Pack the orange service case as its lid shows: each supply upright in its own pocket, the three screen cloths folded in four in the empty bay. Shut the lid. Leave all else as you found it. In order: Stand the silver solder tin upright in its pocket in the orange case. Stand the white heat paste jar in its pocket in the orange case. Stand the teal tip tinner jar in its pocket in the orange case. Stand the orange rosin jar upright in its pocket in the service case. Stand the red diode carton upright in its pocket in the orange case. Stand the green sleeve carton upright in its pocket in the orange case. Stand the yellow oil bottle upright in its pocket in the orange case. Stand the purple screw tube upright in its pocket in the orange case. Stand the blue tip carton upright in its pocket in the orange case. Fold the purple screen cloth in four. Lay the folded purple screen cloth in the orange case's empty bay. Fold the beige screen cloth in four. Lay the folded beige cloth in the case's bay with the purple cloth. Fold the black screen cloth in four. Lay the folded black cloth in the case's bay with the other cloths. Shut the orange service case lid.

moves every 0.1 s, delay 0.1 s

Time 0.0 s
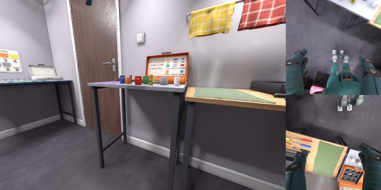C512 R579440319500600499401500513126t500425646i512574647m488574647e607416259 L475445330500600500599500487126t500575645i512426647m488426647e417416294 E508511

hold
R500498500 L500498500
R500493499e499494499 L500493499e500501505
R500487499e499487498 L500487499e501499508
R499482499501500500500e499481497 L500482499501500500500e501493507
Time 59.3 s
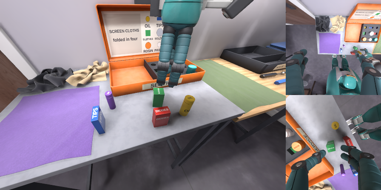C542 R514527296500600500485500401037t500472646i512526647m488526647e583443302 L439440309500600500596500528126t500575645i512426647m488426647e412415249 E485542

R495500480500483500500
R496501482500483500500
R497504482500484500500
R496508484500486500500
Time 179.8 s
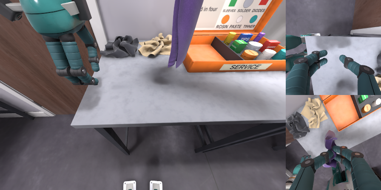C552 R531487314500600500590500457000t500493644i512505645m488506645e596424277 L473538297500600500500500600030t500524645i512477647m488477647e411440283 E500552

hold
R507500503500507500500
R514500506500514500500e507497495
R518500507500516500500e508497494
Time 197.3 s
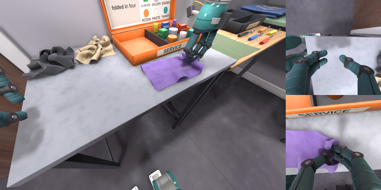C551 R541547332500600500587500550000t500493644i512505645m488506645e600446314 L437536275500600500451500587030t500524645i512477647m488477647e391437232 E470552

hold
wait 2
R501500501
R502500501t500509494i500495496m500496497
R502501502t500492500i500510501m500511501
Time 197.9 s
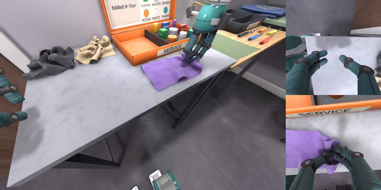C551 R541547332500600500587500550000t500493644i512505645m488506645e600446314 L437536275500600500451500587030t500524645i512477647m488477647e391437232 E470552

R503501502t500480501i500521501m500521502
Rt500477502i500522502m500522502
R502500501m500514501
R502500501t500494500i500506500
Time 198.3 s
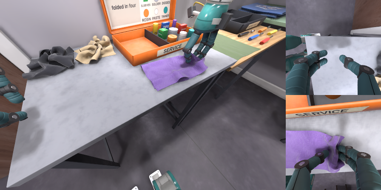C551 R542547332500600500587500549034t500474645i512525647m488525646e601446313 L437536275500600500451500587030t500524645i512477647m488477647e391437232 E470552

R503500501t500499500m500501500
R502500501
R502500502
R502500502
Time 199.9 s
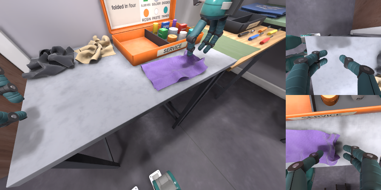C551 R543538332500600500587500549050t500466645i512532647m488533647e603441311 L437536275500600500451500587030t500524645i512477647m488477647e391437232 E470552

R481488490
R479490488
R479492488
R479492488
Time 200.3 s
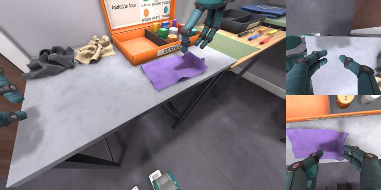C551 R534533328500600500587500550050t500466645i512533647m488533647e599440313 L437536275500600500451500587030t500524645i512477647m488477647e391437232 E470552

R483494490
R488496493
R494498497
R498499499500500500500
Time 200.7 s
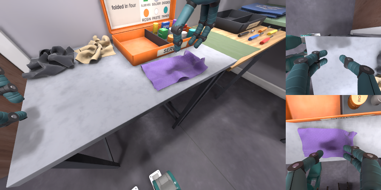C551 R529531325500600500587500550050t500466645i512533647m488533647e595440315 L437536275500600500451500587030t500524645i512477647m488477647e391437232 E470552

hold
hold
R500506500500501500500e497499501
R500513500500502500500
R499520500500504500500
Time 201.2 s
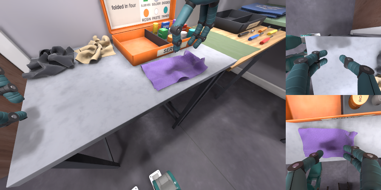C551 R529533325500600500587500549050t500466645i512533647m488533647e594440316 L437536275500600500451500587030t500524645i512477647m488477647e391437232 E470552

R500526500500505500500
R500522501
R500516500
R500511500
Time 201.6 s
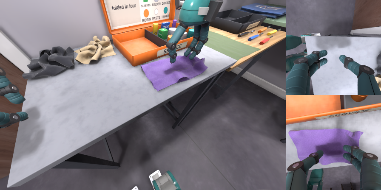C551 R528543325500600500590500544050t500466645i512533647m488533647e592445318 L437536275500600500451500587030t500524645i512477647m488477647e391437232 E470552

R500510500
R499510501
R500510500
R500508500
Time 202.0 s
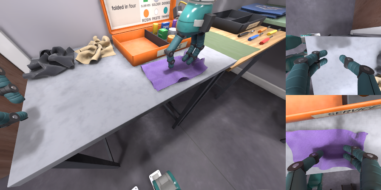C551 R528547325500600500590500544050t500466645i512533647m488533647e590448319 L437536275500600500451500587030t500524645i512477647m488477647e391438232 E470552

R500506500
hold
hold
Rt500504500i500496500m500496500
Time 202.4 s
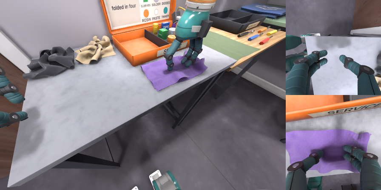C551 R528549325500600500590500544050t500466645i512533646m488533646e590448319 L437536275500600500451500587030t500524645i512477647m488477647e391438232 E470552

Rt500505500i500495500m500495500 L500500500
hold
Rt500505500i500495500m500495500
Rt500505500i500495500m500495500
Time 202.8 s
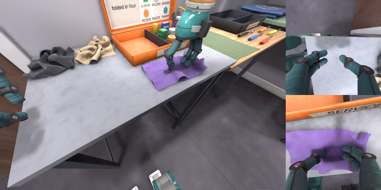C551 R528549325500600500590500544041t500470645i512528646m488529646e590448319 L437536275500600500451500587030t500524645i512477647m488477647e391438232 E470552

Rt500505500i500495500
Rt500505500i500495500m500496500
Rt500505500i500496500m500496500
Rt500505500i500496500m500496500
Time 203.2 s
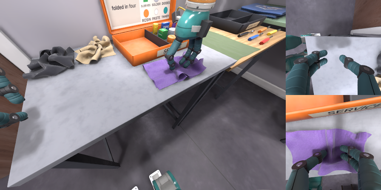C551 R528549325500600500590500544031t500476645i512523646m488524646e590448319 L437536275500600500451500587030t500524645i512477647m488477647e391438232 E470552

Rt500505500i500496500m500496500
Rt500505500i500496500m500496500
Rt500505500i500496500m500496500
Rt500505500i500496500m500496500
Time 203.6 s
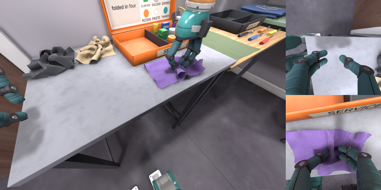C551 R528549325500600500590500544021t500481645i512519646m488520646e590448319 L437536275500600500451500587030t500524645i512477647m488477647e391438232 E470552

Rt500505500i500496500m500496500
Rt500505500i500496500m500496500
Rt500505500i500496500m500496500
Rt500505500i500496500m500496500
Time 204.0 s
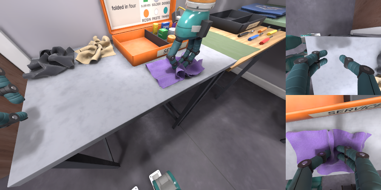C551 R528549325500600500590500544012t500487645i512515646m488516646e590448319 L437536275500600500451500587030t500524645i512477647m488477647e391438232 E470552

Rt500505500i500496500m500496500
Rt500505500i500496500m500496500
Rt500505500i500496500m500496500
Rt500505500i500496500m500496500
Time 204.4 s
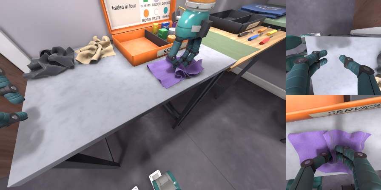C551 R528549325500600500590500544003t500492646i512511646m488512646e590448319 L437536275500600500451500587030t500524645i512477647m488477647e391438232 E470552

Rt500505500i500495500m500495500
Rt500500499i500495500m500495500
Rt500500499i500494499m500494499
Ri500493499m500493499
Ri500496499m500493499
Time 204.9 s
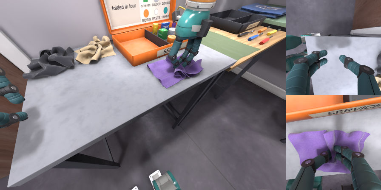C551 R528549325500600500590500544001t500490646i512508647m488508647e590448319 L437536275500600500451500587030t500524645i512477647m488477647e391438232 E470552

Ri500499499
Rt500506498i500495498m500495498
Rt500514493i500489495m500490495
Rt500521489i500483492m500484492
Rt500522487i500482491m500483491
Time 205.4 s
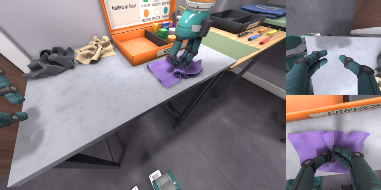C551 R528549325500600500590500544000t500491645i512507647m488507647e590448319 L437536275500600500451500587030t500524645i512477647m488477647e391438232 E470552

hold
Rt500521489i500483492
Rt500520489
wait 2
Rt500513494i500491495m500492495
Rt500505497i500495496m500495496
Rm500494496
Ri500493496m500493496
Ri500492495m500492495
hold
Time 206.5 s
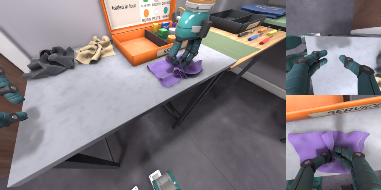C551 R528549325500600500590500544000t500492644i512506644m488506644e590448319 L437536275500600500451500587030t500524645i512477647m488477647e391437232 E470552

Ri500492495
Ri500491495m500492495
Ri500491495
Rm500491495
Rt500506498i500491495
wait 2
R500496500
R500491500
R500485500
R500481500
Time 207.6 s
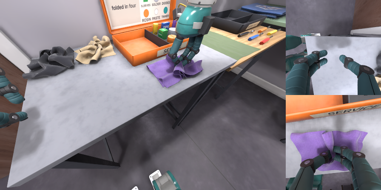C551 R528545325500600500590500544000t500492644i512506643m488505643e591447319 L437536275500600500451500587030t500524645i512477647m488477647e391437232 E470552

R500478500e505486495
R500478500
R499478500500501500500
R499478499500502500500
